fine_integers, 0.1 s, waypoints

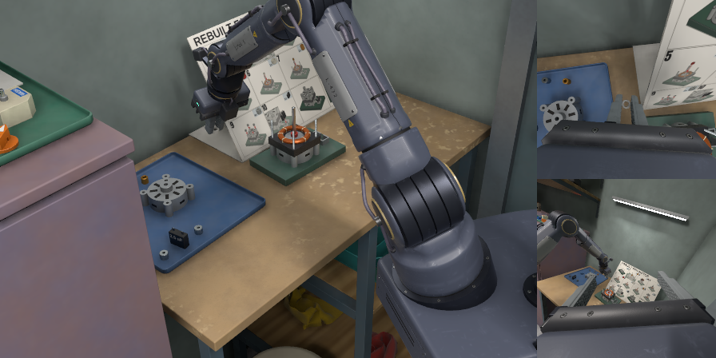R 348 -121 489, 55 83 -7, 78 -48 39, 110. L 601 419 108, 42 15 -89, 32 -95 0, 15. Base. Camera -668 588 857, 80 -18 -58, -25 -97 -5
34844,-12069,48891,-15690,-13171,-18282,11000,60113,41862,10809,-29434,-4874,-6933,1484,0,0,0

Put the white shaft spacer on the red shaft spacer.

34863,-12070,48885,-15686,-13170,-18291,11000,58506,33019,15337,-30080,-2714,-6963,876,69,36,-13
